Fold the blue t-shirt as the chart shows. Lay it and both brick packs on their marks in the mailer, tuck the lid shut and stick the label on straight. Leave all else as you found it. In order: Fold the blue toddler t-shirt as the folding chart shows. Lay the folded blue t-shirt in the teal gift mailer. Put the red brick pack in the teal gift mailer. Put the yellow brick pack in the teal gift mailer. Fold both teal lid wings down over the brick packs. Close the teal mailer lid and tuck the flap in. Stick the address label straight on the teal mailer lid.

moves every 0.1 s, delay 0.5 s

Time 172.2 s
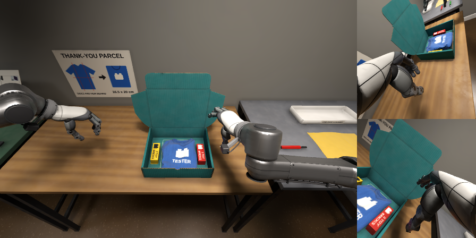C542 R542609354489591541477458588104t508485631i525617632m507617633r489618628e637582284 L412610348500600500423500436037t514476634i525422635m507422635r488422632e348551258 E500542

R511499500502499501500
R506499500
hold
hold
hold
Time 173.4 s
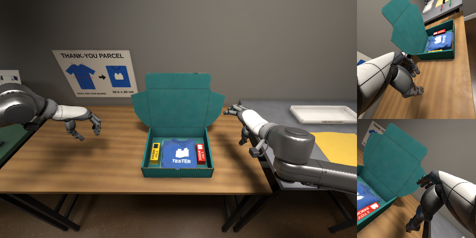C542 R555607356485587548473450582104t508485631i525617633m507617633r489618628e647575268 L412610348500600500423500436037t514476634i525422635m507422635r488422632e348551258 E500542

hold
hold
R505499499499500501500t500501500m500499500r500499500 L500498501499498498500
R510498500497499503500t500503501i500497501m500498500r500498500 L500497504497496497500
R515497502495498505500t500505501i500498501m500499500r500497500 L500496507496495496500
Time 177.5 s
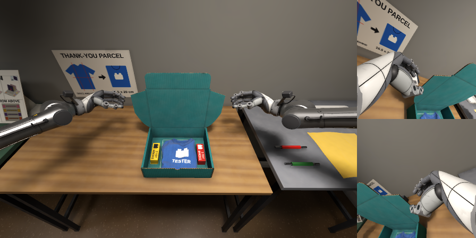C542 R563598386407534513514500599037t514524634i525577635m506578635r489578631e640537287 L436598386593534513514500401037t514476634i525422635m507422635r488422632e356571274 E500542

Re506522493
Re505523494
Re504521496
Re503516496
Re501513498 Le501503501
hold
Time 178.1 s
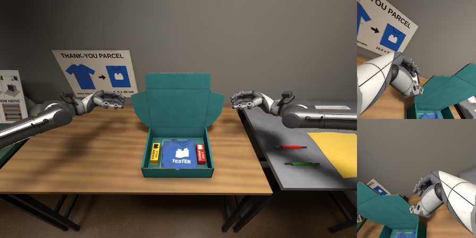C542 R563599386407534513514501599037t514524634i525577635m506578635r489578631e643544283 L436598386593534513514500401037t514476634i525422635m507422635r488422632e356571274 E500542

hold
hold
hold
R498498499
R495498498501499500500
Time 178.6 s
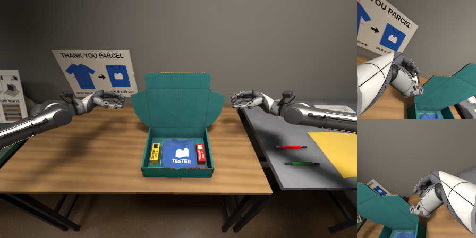C542 R563598386407534513514500599037t514524634i525577635m506578635r489578631e645551281 L436598386593534513514500401037t514476634i525422635m507422635r488422632e356572274 E500542

R491499497500497500500
R489500497500496501500
R491499498500497501500e499536496
Re498535495
R502498499501501500500e498537491
R509500499501503500500e498535489
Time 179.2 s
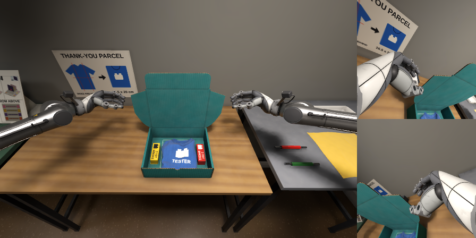C542 R562598386407534512513500599037t514524634i525577635m506578635r489578631e645554281 L436599386593534513514500401037t514476634i525422635m507422635r488422632e356572274 E500542

R511499500500504500500e498528490
R508499500500503500500e498518495
R503499499
hold
R499499499
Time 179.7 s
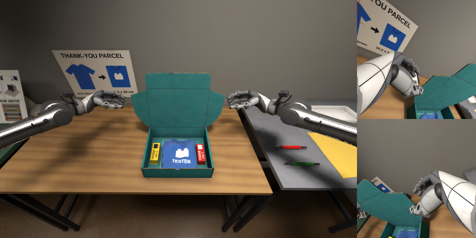C542 R560598385407534510511500599037t514524634i525577635m506578635r489578631e644572276 L436599386593534513514500401037t514476634i525422635m507422635r488422632e356572274 E500542

hold
R499499499t500501500i500499500m500499500r500499500 L502499499t500499500i500501500m500501500r500501500
R493499499t500504500i500498500 L507499499i500502500
R486499499t501510498i499495499m500498499r500498500 L514499499t500498500i500501500m500502500r500502500
R483499499t500501500i500498500m500498500 L517499499t500497499m500501500
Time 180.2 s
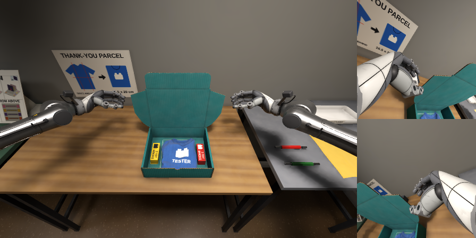C542 R563598386407534513514500599037t514524634i525577635m506578635r489578631e644576274 L436598386593534513514500401037t514476634i525422635m507422635r488422632e356572274 E500542

R484499499t500506499i500496500m500498500r500497500 L516499499t501489498i499504499m500503499r500503500
R484499499t499497501i500501501m500500501r500499500 L516500499t500498500i500503500m500502500
R483499499t500500501i500498500m500497500r500497500 L517499499t500495499i500503500m500502500r500503500
R483499500t500503500i500497500m500498500 L517499499t501484495i499509498m500506498
R485499500t501515496i499491498m500495499 L516499499t500502500i500501500m500502500
R491499499t500499500i500501500m500499500 L510499499t499498500i500502500m500502500
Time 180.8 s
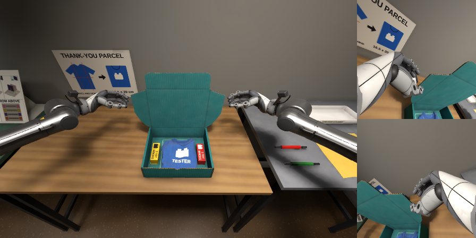C542 R557598386407535513514500599029t515529633i525574635m506576635r489576631e641583275 L442598386593535513514500401033t515473634i525423635m507424635r489424632e358577275 E500542

R497499498i500503500 Lt498511503i501496501m500498501
hold
Li500498501
L500499499
hold
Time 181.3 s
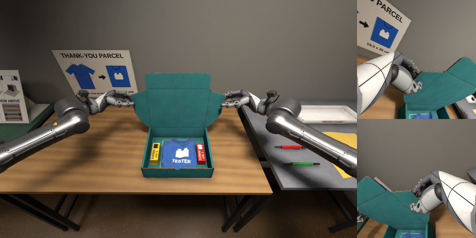C542 R549598386407534513514500599016t517538632i524567634m506572635r489573631e637591278 L450598386593535513514500401017t516463632i524430634m507429634r489427632e362587277 E500542

hold
L500499499
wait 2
Rt500502500i500498500m500498500r500498500 Lt500499500i500501500r500502500
Rt500504499i500499500m500499500 Lt500495499i500504499m500501500
Rt500501500i500500501 Lt500498500i500502500
Ri500501500 Lt500499500i500501500m500500501
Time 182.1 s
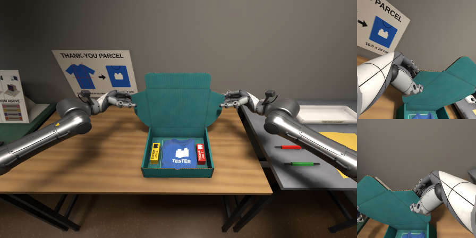C542 R549598386407534513514500599026t515529634i525572635m506572635r489572631e637591278 L450598386593534513514500401027t515471634i525428636m507428635r489428632e362587277 E500542

Rt500504500i500498500m500499500r500498500 Lt500496499i500503499m500501500r500502500
Rt500500501r500499500 Lt500499500i500502500m500503500
Rt499500500i501500500m500500501r500499500 Lt500499500i500501500m500501500
Rt500504499i500497500m500498500 Lt500496499i500502499m500502499
Rt500501500i500499500m500499500 Lt500502500i500499500m500501500
Rt500502500 Lt500498500i500501500
Rt500505499i500498499m500498499r500498500 Lt499503501i500498501r500502500
Rt500501500i500498500m500497500
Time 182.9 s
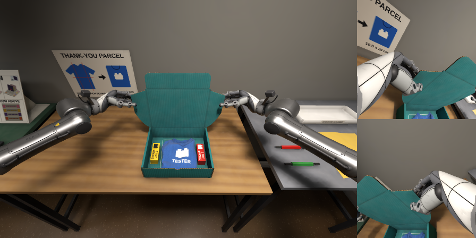C542 R549598386407534513514500599022t516532634i525570635m506570635r489569631e637591278 L450598386593534513514500401019t516466634i525432635m507430635r489431632e362587277 E500542

Rt500502500i500499500m500499500 Lt500497500i500502500m500502500
Rt500504499i500497500m500499500 Lt500499500i500501500m500501500
Rt500499500i500499500m500499500 Lt500498500
Lt500495498i500503499m500502499
Rt500498501i500499500m500498500r500498500 Lt500498500i500503500m500503500r500502500
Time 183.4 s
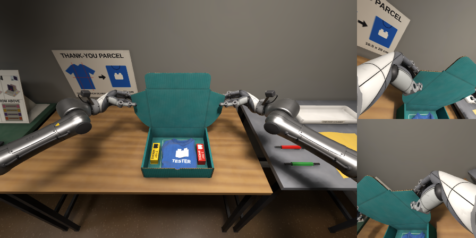C542 R549598386407534513514500599015t516537634i525567635m506568635r489568631e637591278 L450598386593534513514500401019t516467634i525432635m507431635r489432632e362587277 E500542

Rt500501500i500499500m500501500 Li500501500m500501500
Rt500506499i500497500m500499500 Lt500497500i500501500m500501500
Rt500499500i500501500m500501500 Lt500495498i500502499m500501499
Rt500502500i500499500m500499500r500498500 Lt500496499r500502500
Rt500498501r500499500 Lt500497500i500502500m500501500
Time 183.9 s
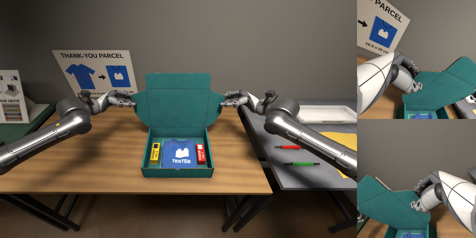C542 R549598386407534513514500599014t516536634i525566635m506566635r489567631e637591278 L450598386593534513514500401011t517462633i525435635m506434635r489433632e362587277 E500542

Ri500500501r500498500 Lt499499500
Rt500503499i500499500m500499500 Lt499499500m500501500
Rt500501500 Lt500498500i500502500m500502500
Rm500501500 Lt500498500
Rt500503499i500497499m500500499 Lt500498499
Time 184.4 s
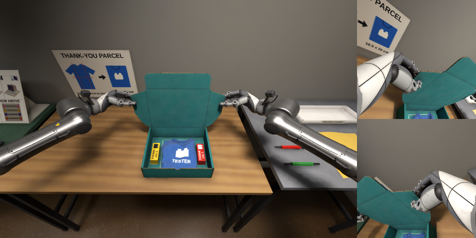C542 R549598386407534513514500599010t517538634i525564635m506566635r489564631e637591278 L450598386593534513514500401006t517458633i525437634m506435634r489436632e362587277 E500542

Rt500506498i499496499m500499499 Lt499505502i500499501m500500501
Rt500500501i500500501m500500501r500499500 Lt499503502i500501501m500502501r500503500
Rt500499501i500500501m500497501r500498500 Lt499501501i500501500m499500500
Rm500497501 Lt501493498i499505498m500502499
Rt500501500i500498500m500499500 Lt500500499i500501500m500501500r500501499
Rt500506499i500496499m500500499r499495500 Lt500501500i500503500m501504500r500502499
Rt501507498i500496498m500500499 Lt500502501i500498501r500501500
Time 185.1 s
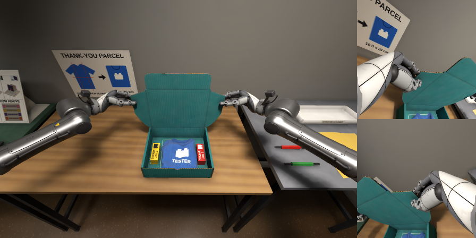C542 R549598386407534513514500599004t517543633i524561634m506565634r489563631e637591278 L450598386593534513514500401005t517459634i525438635m506437635r489436632e362587277 E500542

Rt500507498i499496498m500499499r500498499 Lt500502501i500498500m500505500
Rt500506498i499498499m500499500r500497499 Lt500499500i500501500m499500500
Rt500506498 Lt500494498i500505499m499501499r500502499
Rt500506498i500498500r500498499 Lt501493498
Rt500505498r500497499 Lt500493498i499504499m500503499
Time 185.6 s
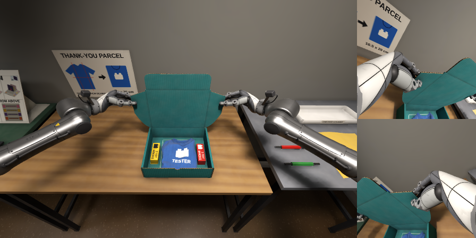C542 R549598386407534513514500599003t517542634i525559635m506563635r489561632e637591278 L450598386593534513514500401002t517459634i525441635m507440635r489439631e362587277 E500542

Rt500505498 Lt500494498r500501500
Rt500505498r500498499 Lt500494498
Rt500506498r500498499 Lt500494498i500504499
Rt500506498 Lt500494499
R499499498500501500500t500506498 L500499498500499500500
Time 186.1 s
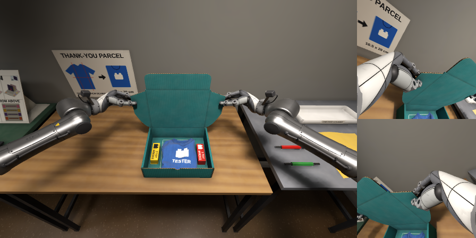C542 R549598386407534513514500599001t517542634i525558635m506562635r488560632e637591278 L450598386593534513514500401000t517458634i524443635m506442635r489440631e362587277 E500542

R499499497500502500500t500506499 L500499497500498500500
R499499495500503500500t500506499 L501500495500497500500t500494498
R499499494500504501500t500506498 L502500494500496500500
R498499493500505501500t500506498i500497499m500499500 L502500493500495500500
R497499492500506500500t500506498 L502500492500494500500
R497499492500507500500t500505498 L503499491500493500500
R497499492500507500500t500505498 L503499492500493499500
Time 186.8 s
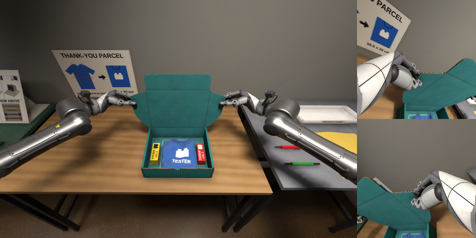C542 R549598386407535516516500599001t517543634i525558635m506562635r488561632e635594276 L450598386593535515516500401000t517458635i525443636m506442636r489440632e363590276 E500542

R496499492500507501500t500506498i499498499 L504500492500493499500
R495499493500507501500t500505499 L505500492500493499500
R495500493500507500500t500505499 L506499492500493500500
R494499493500507500500t500505499 L506499493500493500500
R493499493500507501500t500505499r501496498 L506500493500493499500t500494498r500503499
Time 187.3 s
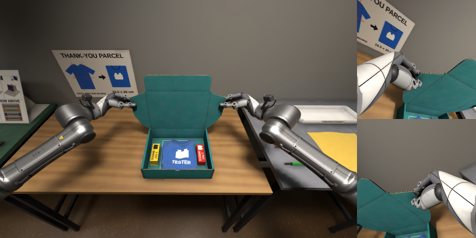C542 R549598383410535526528500596001t517543634i525558635m506561635r488561632e630607271 L450598383590535526528500404000t517458634i525444635m506442636r489439632e368604271 E500542

R493499493500507501500t500505498 L507500493501493499500t500495498
R493500493500507501500t499505498 L508500493500493500500
R493500493500507500500t499504498 L508499493500493500500
R492499494500507500500t499504499r500496498 L508499494500493499500
R491499494500507501500t499504499 L508499494500493499500t500495499
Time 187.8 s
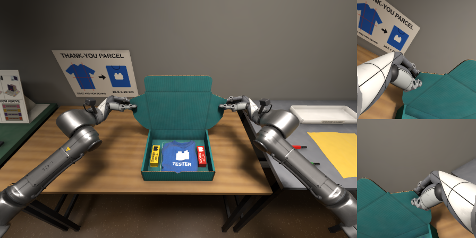C542 R547598380414535538541500591000t517543634i524558635m506561635r488562632e622618268 L451598380586535538541500409000t517458634i525443636m506441636r489439632e376616267 E500542

R492500494500507501500t499504499 L509500494500493500500t500495499
R492500494500507500500t499504499r500496499 L509500494500493500500t500495499r500504498
R491500495500507500500t499503499r500496499e480511502 L509500495500493499500t500495498
R491500495500507501500t499503499 L509500495500493499500t499496498m500504498
R491500496500506501500t499503499m500498499r500495498 L510499495500494500500t499496499
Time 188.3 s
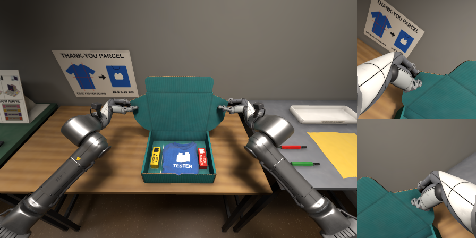C542 R546598377420534550553500585000t517544634i525559635m506562635r489564632e612627266 L453598377580535550553500415000t517458634i525443636m506441636r489438632e386625265 E500542

R491500496500505500500t499503499 L509499496500495500500t499496499e516507504
R492499497500505500500t499503499 L508499497500496499500t499496499r500504498e513506504
R493499497t499503499 L507500498500497499500t499496499e512505503
R493500498500501501500t499503499 L506500499500498499500t499496499i499504498r500503499e509503503
Rt499503499 Lt499496499r500501500
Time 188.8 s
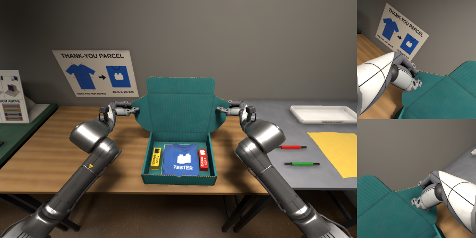C542 R544598375428534560564500577001t518544633i525559635m506563635r489565632e602633265 L455598375572535560564500423000t517458633i525443636m506441636r488438632e396632264 E500542

R495500500499500500500t499502500r500496499 Lt499496499
Rt499502500i499495499 Lt499496499
R496499500500500500500t499502499 Lt499497499i499505498r501502499
Rt499501499i500498499m500499499r500498499 Lt499498499i499503499m500502499r500501500
Ri500500499m500501500r500501500 Lt500500499i500500501m500501500r499500500
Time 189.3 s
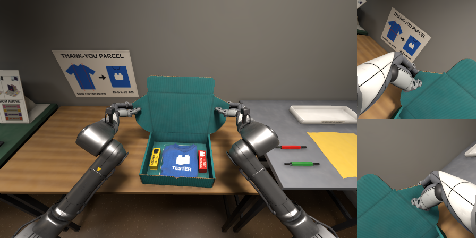C542 R543598375431534564568500573000t518545633i525560635m506562635r489564632e598636265 L456598375569534564568500427000t517457634i525443635m506441635r488439631e400634265 E500542

Rt500501500i500501500m500501500 Lt500501500i500499500m500499500r499499500
Rt500500501 Lr500499500
Rt500499500i500501500m500501500r500500499 L502499499t500501500i500499499m500499499r501499500
R498499499 Lt500501500i500498500m500499500
Rt500499499i500501499m500502500r500501500 Lt499503500i500497500m500497500r500498499
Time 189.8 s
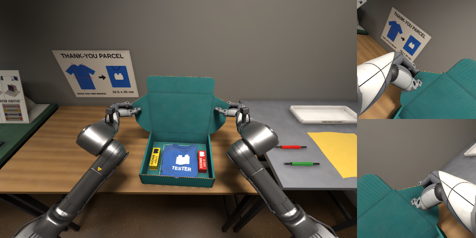C542 R543598375431534564568500573002t517544633i525560635m506563635r489565632e598635265 L456598375569534564568500427000t517458633i525442636m507441635r488439631e400634265 E500542

Rm500501500 Lt499503500
Rm500499500
Lt500499500
Rt500498500i500503500m500501500r500503499 Lt500502500i500495500m500497500r500498500
Lt499503501
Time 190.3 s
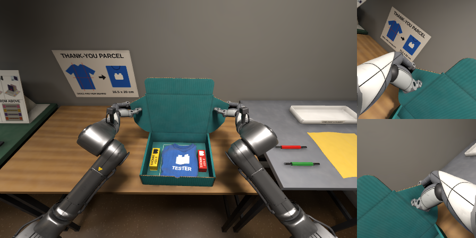C542 R542598375431534564568500573006t517541634i525563635m506564635r489567632e597636265 L457599375569534564568500427005t517460633i525440635m507438636r489435632e400634265 E500542

Rt500498500i500503501r500503499 Lr500498500
Rr500501500 Lr501499500
Rt499495500i500504500m500504500r500502500 Lt499504500i500497500m500497500r501498500
Rt499494501i500504500r500500501 Lr500498500
Ri500504500r500499500
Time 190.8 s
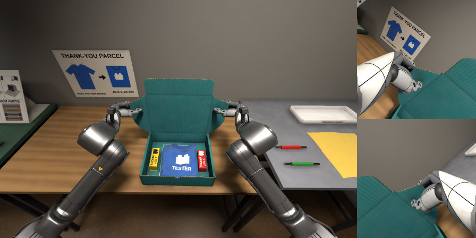C542 R542598375431534564568500573010t517539633i525566635m506565635r489570631e597636265 L457598375569534564568500427012t516463634i525435635m507434635r488431631e400634265 E500542

Ri500501500r500498500 Lr499500500
Rt500498500i500499500 Lr500501500
Rt500499500i500498500
hold
Rr500499500
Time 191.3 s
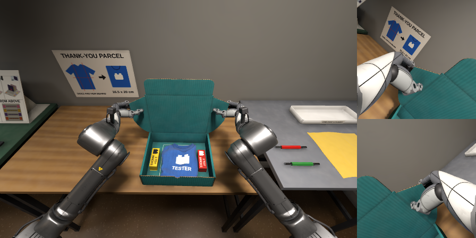C542 R542598375431534564568500573021t516533634i525571635m506569635r489571632e597636266 L457598375569534564568500427021t515468634i525431635m507431636r488429631e400634265 E500542

Rr500498500
hold
R501499499501498501500 L499499499501501500500
R503500499501496501500r500499499 L498499499501502499500
R505500498501495501500 L498499498501503499500
R506500498501494502500 L498500498501504498500
R507500498502493502500 L497500499502504498500
R508500499502492502500r500501500 L496500499502504498500
R508499499502492502500 L497500499502505498500
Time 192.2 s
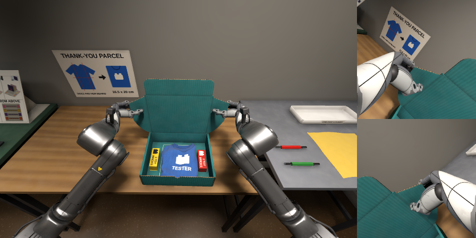C542 R542598375429533562566500575021t515532634i525569635m506569635r489569631e599635265 L457598375570533563567500426021t515468634i525431635m507431636r489430631e399634264 E500542

R508500499502492503500 L497500499502505497500
R508500499502492503500 L496499499502505497500
R508500498501492502500 L496499498502505498500
R507499498501492502500 L497500498502505498500
R507499499501492503500 L497500499501504497500
